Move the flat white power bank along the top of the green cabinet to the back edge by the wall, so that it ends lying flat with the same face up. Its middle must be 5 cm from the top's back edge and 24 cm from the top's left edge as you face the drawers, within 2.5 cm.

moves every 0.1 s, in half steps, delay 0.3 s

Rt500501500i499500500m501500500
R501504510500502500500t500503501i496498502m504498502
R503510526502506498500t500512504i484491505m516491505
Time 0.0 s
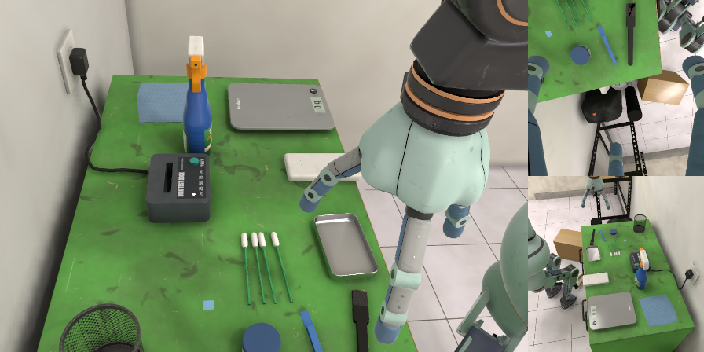C543 R539579315500600499578499437142t500418647i571541647m429541647e618481322

R505520556502510498500t500504501i495497502m505497502
R507532586500516500500t500511502i485491503m515491503
R508540606500520500500t500496498i507504497m493504497
R509544616502522500500t500503500i496498500m504497500
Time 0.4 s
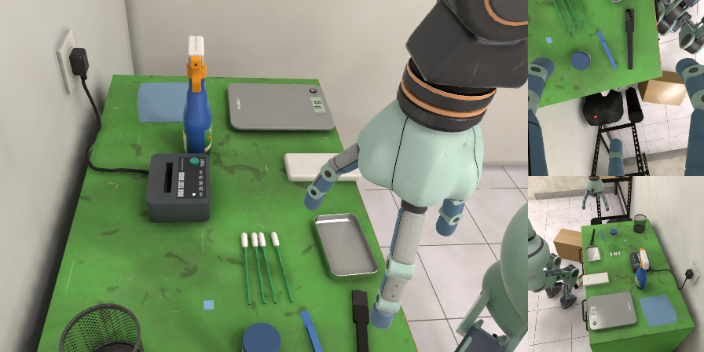C543 R540581319501600500576499435130t500425649i562536650m438536650e618481323

R509548616502524500500t500493497i510506496m490506496
R511550616502526500500
R511552618502526502500i507504497m493504497
R509552614502526502500
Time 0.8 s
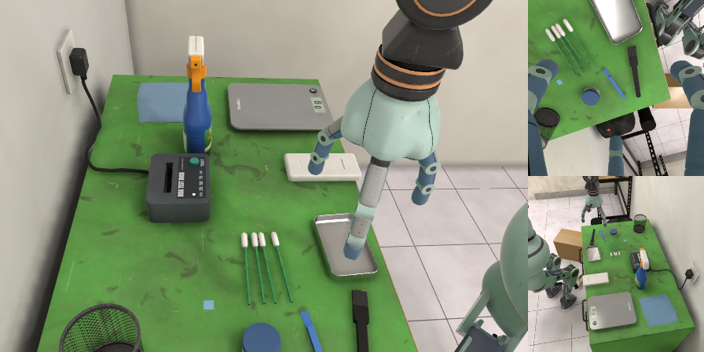C543 R541590342501600499565499424125t500427649i560535650m440535650e614481327

R509554614502528500500
R509558614502530500500
R508562612502532500500
R508566608502534500500
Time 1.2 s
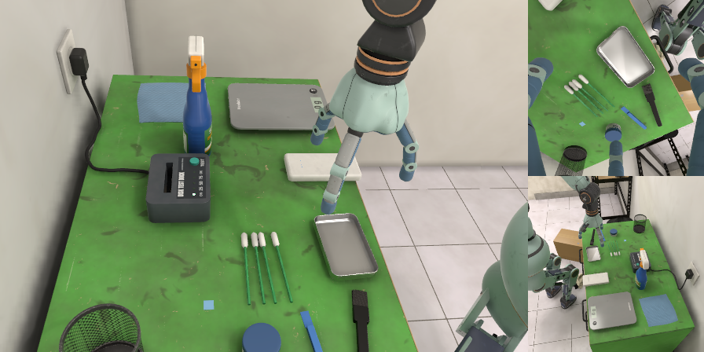C543 R543601367500600499549499413140t500422646i567539647m433539647e606484335

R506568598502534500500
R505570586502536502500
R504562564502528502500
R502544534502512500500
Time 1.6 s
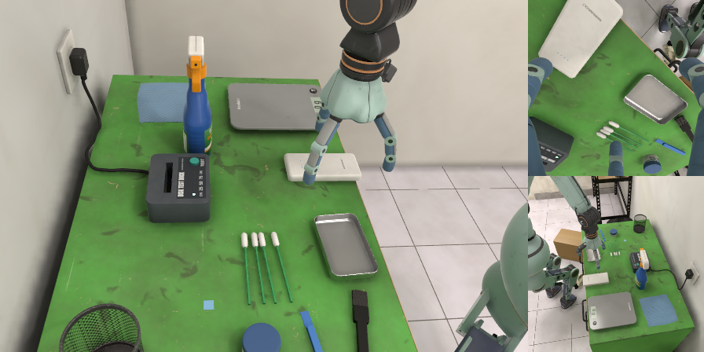C543 R545615391501600499527499404140t500422646i567539647m433539647e595491349

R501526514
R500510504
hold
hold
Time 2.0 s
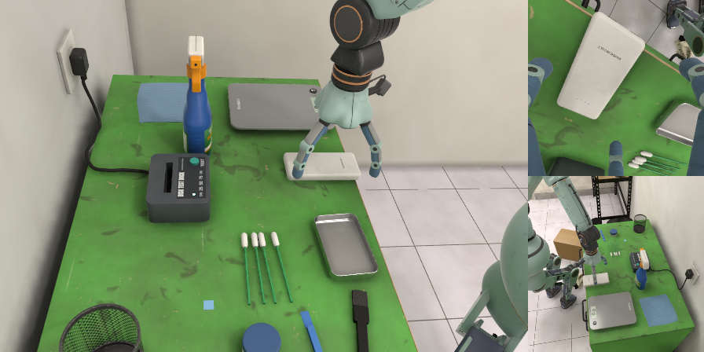C543 R545627402500600499511499401140t500422646i567539647m433539647e587499361

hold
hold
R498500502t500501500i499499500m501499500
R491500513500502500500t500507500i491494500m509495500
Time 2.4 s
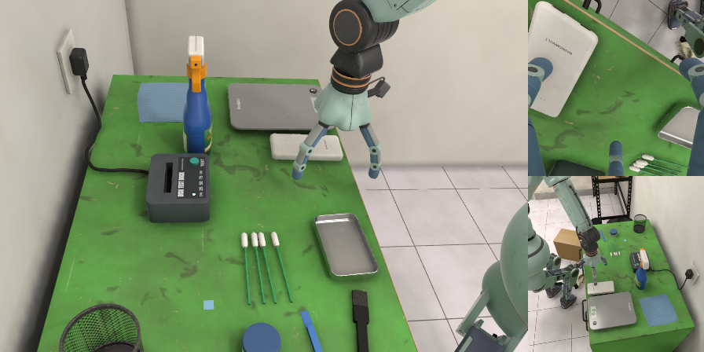C543 R545627403500600500511500401140t500422646i567539647m433539647e587500361

R480498527500504500500m509495500
R465498548500506500500i496498500m504498500
R455498559502506500500t500502500i498499500m502499500
R463500550
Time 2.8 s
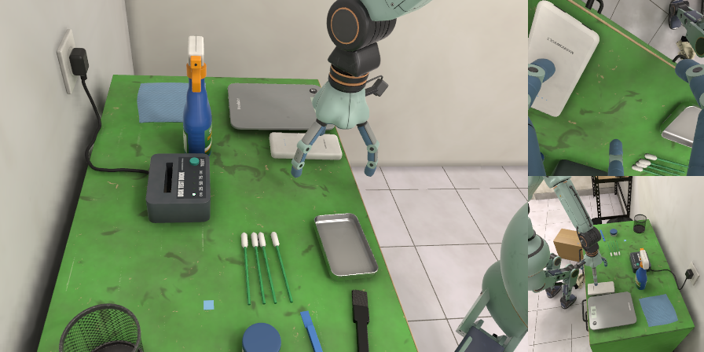C543 R545627404500600500511500401134t500424646i565537647m435537647e586500362

R476500533500502502500t500503500
R489498517t500501500i498499500m502499500
Rt500507501i489494501m511494501
R498500500t500503501i496498501m504498501
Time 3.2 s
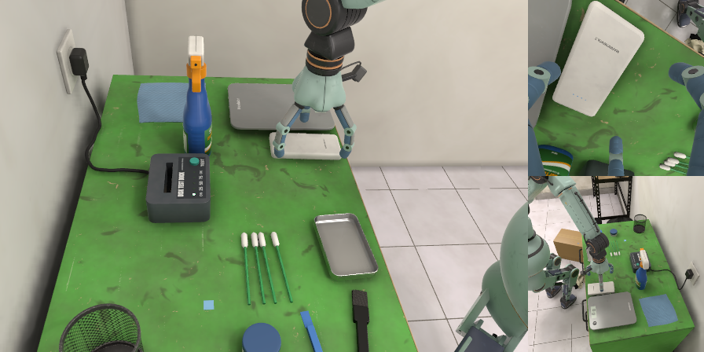C543 R536627415501600500507500400121t500430646i559534647m441534647e583506368

Rt500501500i502501500m498501500
R500498500
R502488500
R502480502
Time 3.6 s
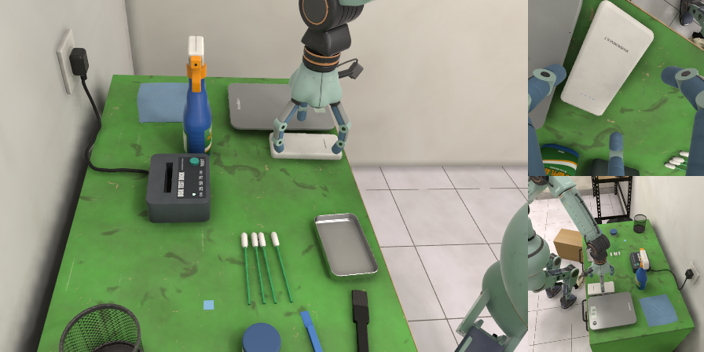C543 R535626416500600500506500400108t500435647i552530647m448530647e582507370

R502486504
R502500506
R502514504
R502520502
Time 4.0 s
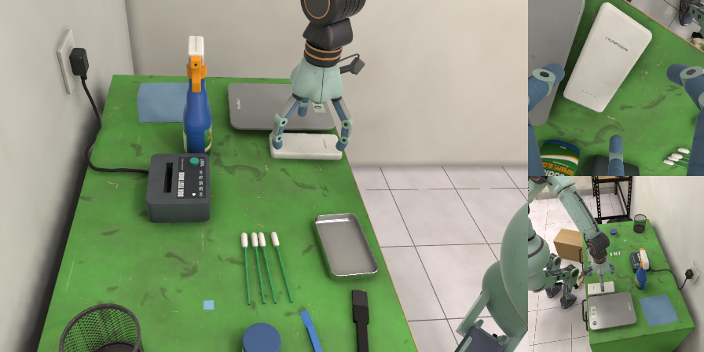C543 R535624417499600500507500400117t500433647i557533647m443533647e583506369

R500514500
hold
R500500500
hold
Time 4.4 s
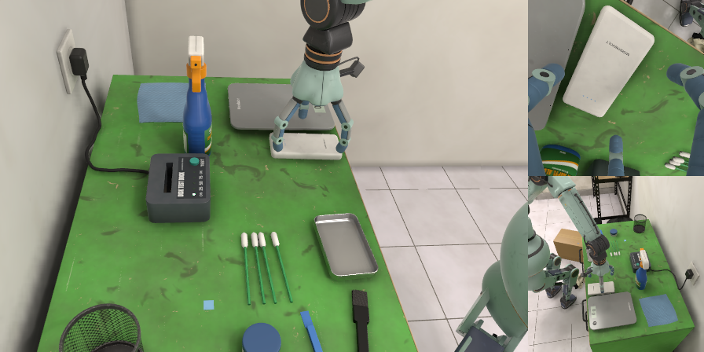C543 R536627417500600500506500400117t500433647i557533647m443533647e583507370

R500504500
R500524500
R502544500
R502546498
R500532498
R500526498498500498500
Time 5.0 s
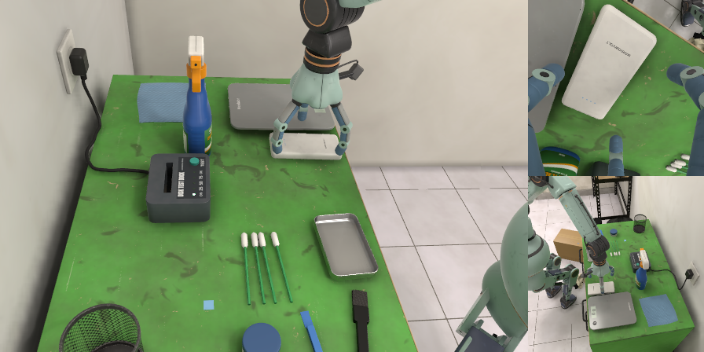C543 R535628417500600500506500400117t500433647i557533647m443533647e582509371

hold
hold
hold
Rt500502502
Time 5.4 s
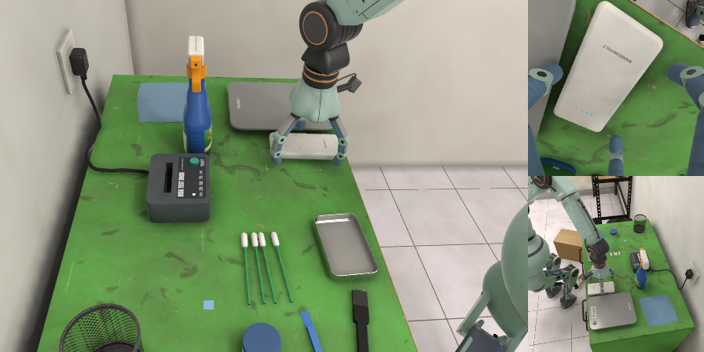C543 R536634417499600503506503400118t500432646i557533647m443533647e580511371

hold
R502518502t500503502
R502516502
R502506500
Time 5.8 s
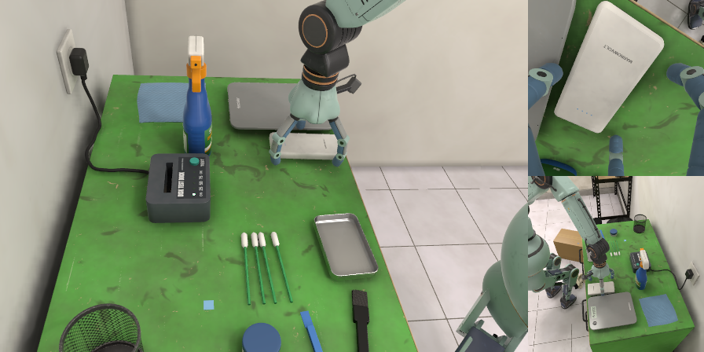C543 R535634417499600505506505400118t500432646i557533647m443533647e580511370

R504494498
R504496498t500504501
R504502496t500504501
R504508492t500502500
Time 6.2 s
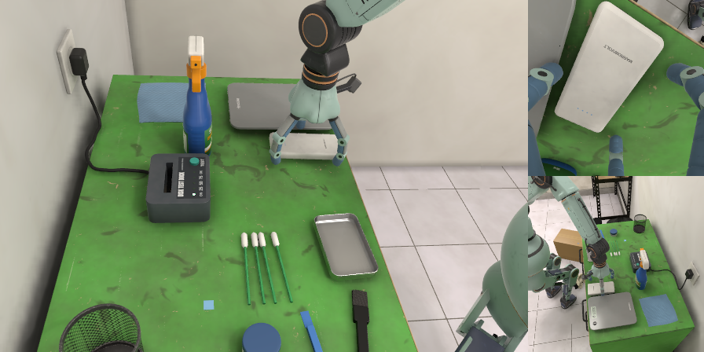C543 R535634417500600504506504400118t500431647i557533647m443533647e580510370

R505510486t500503500
R505510482
R505508482t500507501
R502504492t500504500
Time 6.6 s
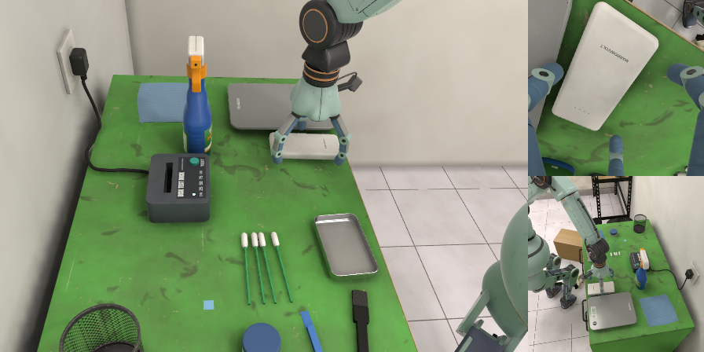C543 R536633416500600502506502400118t500431647i557533647m443533647e580510371

R500506500
R498514504t500504501
R500518504t500504501
R500516500t500505501
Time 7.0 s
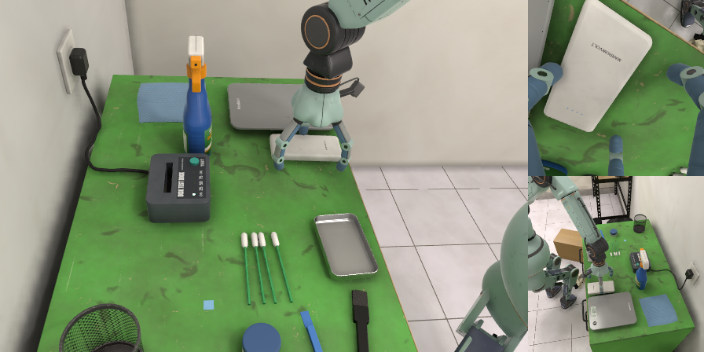C543 R537634414500600501506501400118t500432646i557533647m443533647e580510369

hold
hold
Rt500501500
Rt500499500
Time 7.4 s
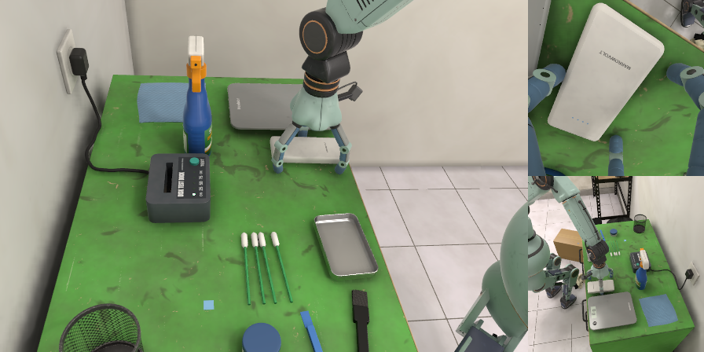C543 R537637414500600501506500400116t500434647i557533647m443533647e579511371

Rt500505500i496498500m504498500
R500502500t500511500i491495500m509495500
R500504500t500508500i491495500m509495500
Rt500495500i491495500m510494500
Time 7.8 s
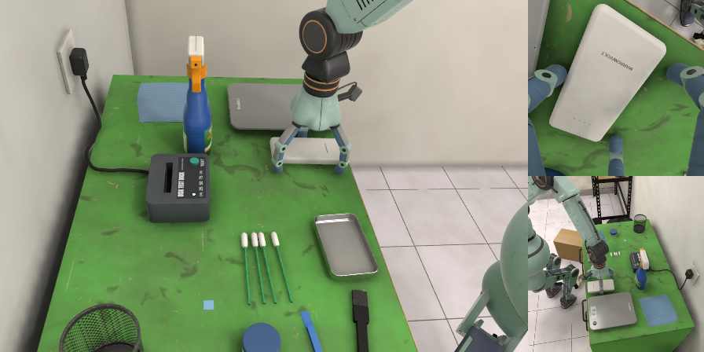C543 R537637414500600500506500400115t500436647i557533647m443533647e579512371

Ri490494500m511494500
Ri490494500m511494500
Ri490494499m511494500
R500504500504500500500i490494500m511494501
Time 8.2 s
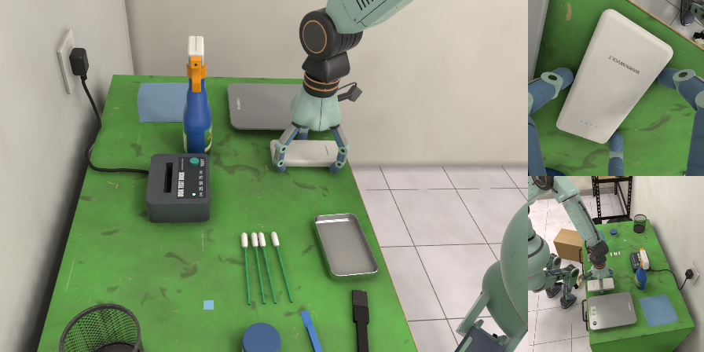C543 R537637414500600500506500400100t500439647i548528647m450529646e579512371

Ri499500500m510494500
R502506500506500500500t500512500i494497499m507495499
R502508500506500500500t500524499i483490495m518489496
R500510500506500500500t500532496i472483490m527484491
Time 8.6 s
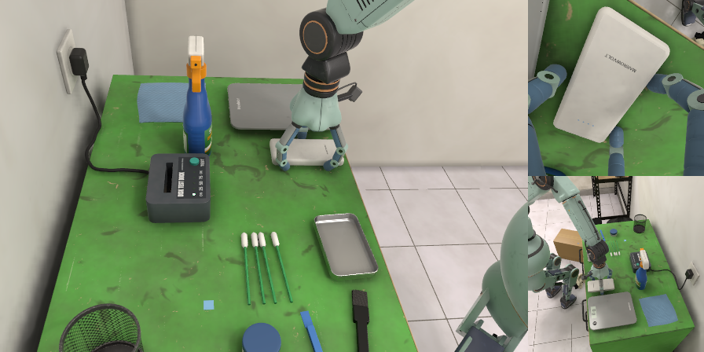C543 R536637414499600501506501400088t500435647i537522647m459524647e579511371

R500508500506500498500t500530495i472482489m529482489
Rt500532494i478480490m523481490
Rt500531495i481481491m517483492
R500498500i484481492m513483494
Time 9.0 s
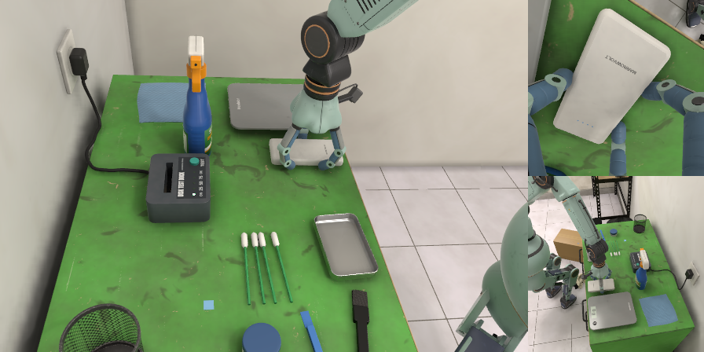C543 R536637414499600504506504400067t500444647i526521644m472522644e579511370

R500490500
R500474500
R500462500i487480492m512482493
R500470500
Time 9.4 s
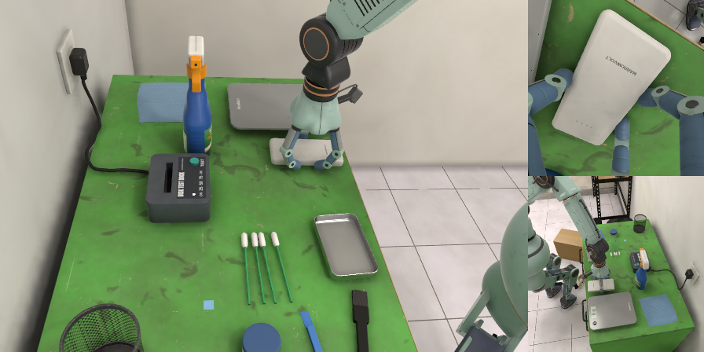C543 R537637414500600505506505400061t500444647i520521643m479521643e579511369

hold
R500498500i488479492m512481493
hold
R500496496
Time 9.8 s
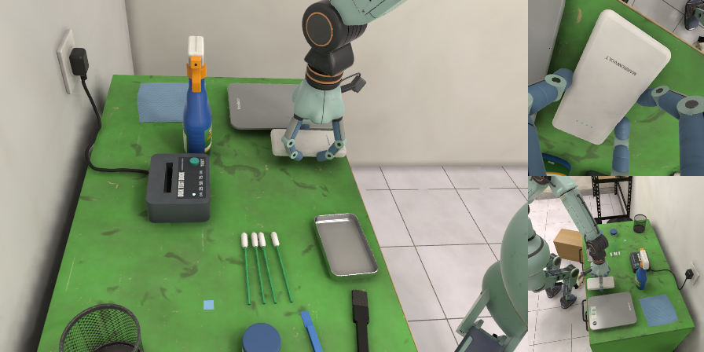C543 R537631414500600505506505400061t500444647i520521644m479521643e581508367

R497488484500498500500i488478492m511480493
R492478468500494500500
R482466439500484500500
R473456411500474500500
R466466394500466500500
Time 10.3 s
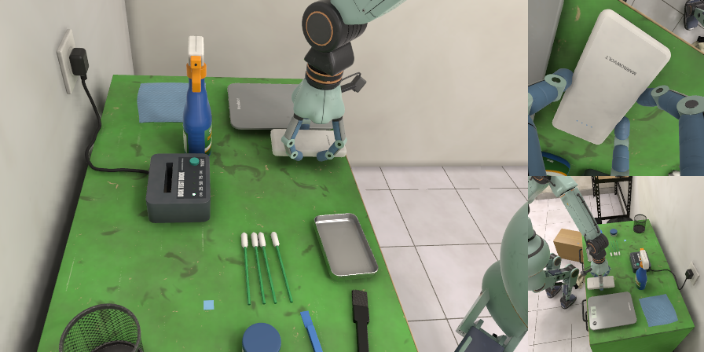C543 R536630413500600505507505400061t500443646i520521644m479521644e581507366

R457482388500460500500i489478491m510480493
R447492387500452500500
R442498391500450500500
R434498394500448500500
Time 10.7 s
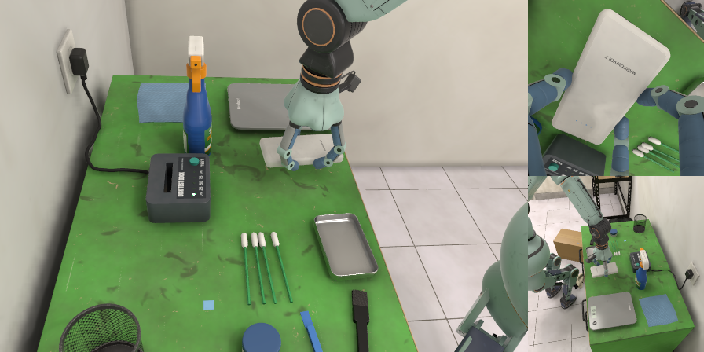C543 R531623395499600505524505403061t500443646i520521644m479521644e583501355

R426500400500446500500
R417500409500446502500i490477492m509480493
R409500417500446504500
R402498428500448504500
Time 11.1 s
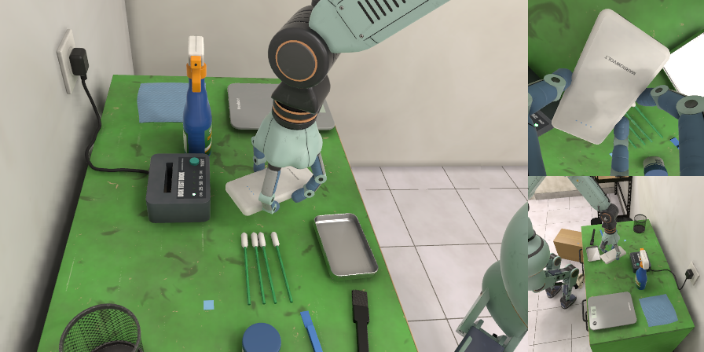C543 R519622371497600506558506419061t500443646i520520644m478520644e581502342

R392500436500452504500
R385504449502456506500
R379510459500462506500
R380526471500472506500i491477492m508480493
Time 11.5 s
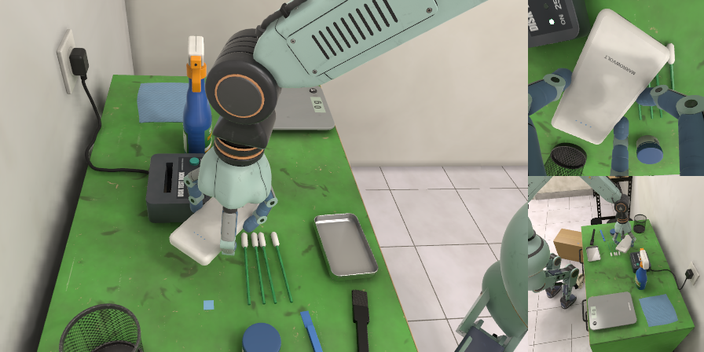C543 R500622352494600505585507448061t500443646i520520644m478520644e573510335

R391542484500482504500
R417556491
R448560497
R472544502i492477492m507480494
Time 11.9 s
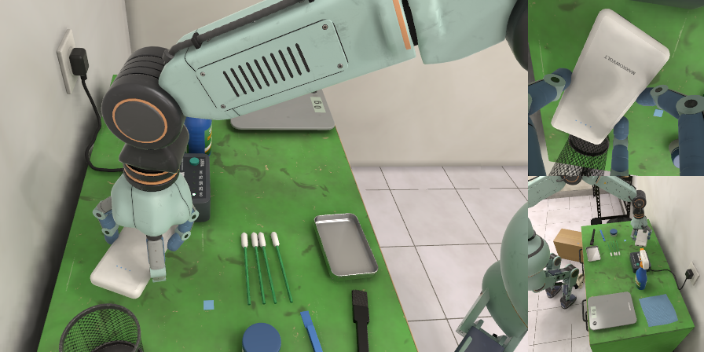C543 R475625342490599503596510474061t500442646i520520644m478520644e561529334

R490524505
R498508502
R498502502
R498502502
